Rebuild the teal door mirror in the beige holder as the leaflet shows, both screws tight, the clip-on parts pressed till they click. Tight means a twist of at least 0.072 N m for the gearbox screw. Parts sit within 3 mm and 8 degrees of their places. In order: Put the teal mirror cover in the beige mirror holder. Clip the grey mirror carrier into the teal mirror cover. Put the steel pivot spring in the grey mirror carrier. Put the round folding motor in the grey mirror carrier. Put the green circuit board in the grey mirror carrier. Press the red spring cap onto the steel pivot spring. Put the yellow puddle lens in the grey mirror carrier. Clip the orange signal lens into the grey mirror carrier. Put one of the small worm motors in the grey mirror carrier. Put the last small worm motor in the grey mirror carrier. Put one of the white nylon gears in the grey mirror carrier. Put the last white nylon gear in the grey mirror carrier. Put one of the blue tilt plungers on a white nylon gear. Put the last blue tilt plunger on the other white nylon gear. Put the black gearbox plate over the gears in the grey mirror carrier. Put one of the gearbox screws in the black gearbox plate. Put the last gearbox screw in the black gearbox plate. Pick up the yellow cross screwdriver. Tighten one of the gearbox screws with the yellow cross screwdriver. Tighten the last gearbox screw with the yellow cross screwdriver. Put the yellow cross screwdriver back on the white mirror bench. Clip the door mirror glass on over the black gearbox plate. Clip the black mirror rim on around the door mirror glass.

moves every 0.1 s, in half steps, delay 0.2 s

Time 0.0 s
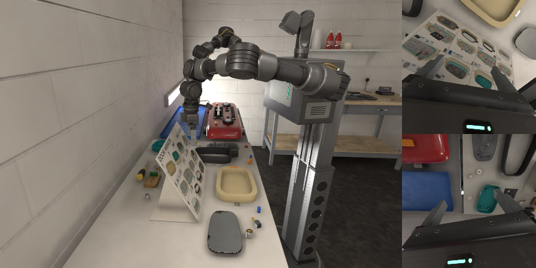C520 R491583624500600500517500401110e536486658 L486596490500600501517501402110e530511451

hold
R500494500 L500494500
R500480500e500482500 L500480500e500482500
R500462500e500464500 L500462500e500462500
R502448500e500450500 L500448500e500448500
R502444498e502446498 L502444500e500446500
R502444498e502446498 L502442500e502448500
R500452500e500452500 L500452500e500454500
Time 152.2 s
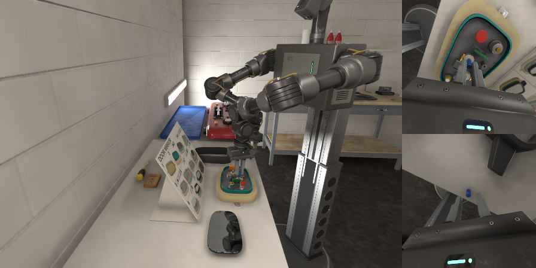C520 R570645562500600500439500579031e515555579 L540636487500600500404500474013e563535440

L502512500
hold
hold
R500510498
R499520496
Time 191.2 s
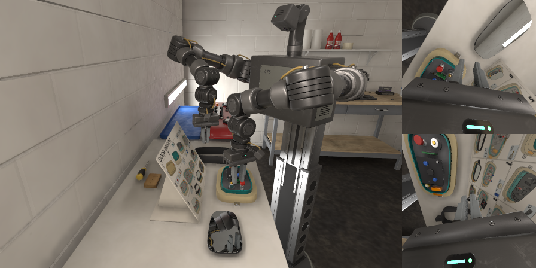C520 R504605501499600500405500468008e472503544 L531618441500600500410500455023e563524396

R621586506500426500500
R615584507498428500500
R607584506498434500500
R580574505500450498500
R552558504500468500500
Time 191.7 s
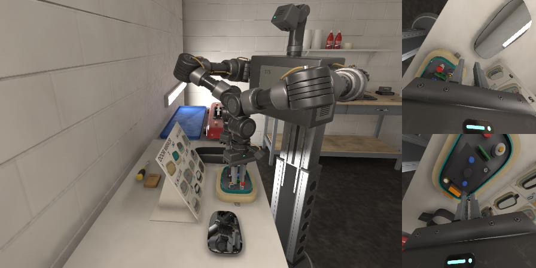C520 R533625503500600500441500419008e481522518 L531618441500600500410500455023e563524396

R522532502500486500500
hold
hold
R500500500500500500500
R500500500
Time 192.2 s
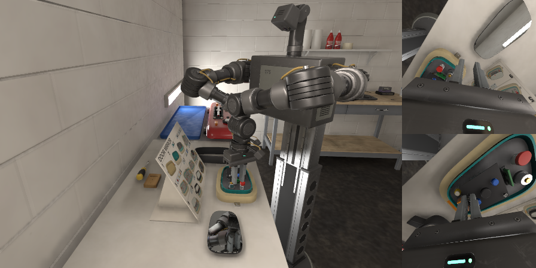C520 R542635503500600500458500409008e489536507 L531618441500600500410500455023e563524396

hold
R500500500
R502504500
R504506499
R504508499
R502508500
R500510500
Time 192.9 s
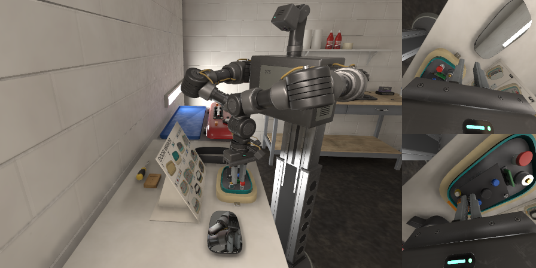C520 R542636503500600500459500409008e489537507 L531618441500600500410500455023e563524396

R500508500
R500508500
Re505498497
hold
hold
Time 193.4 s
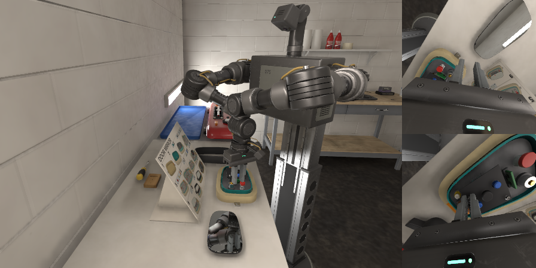C520 R543638503500600500458500409008e489539508 L531618441500600500410500455023e563524396

hold
hold
R502502500500500500510
R502502500500500500509
hold
R500500500
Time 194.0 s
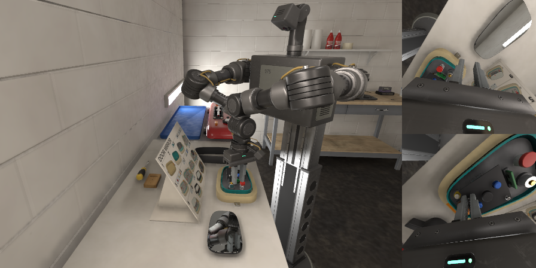C520 R542638503500600500459500409008e490538507 L531618441500600500410500455023e563524396

R500496500
R500476500
R500450500
R496414501
R489386502500502500500
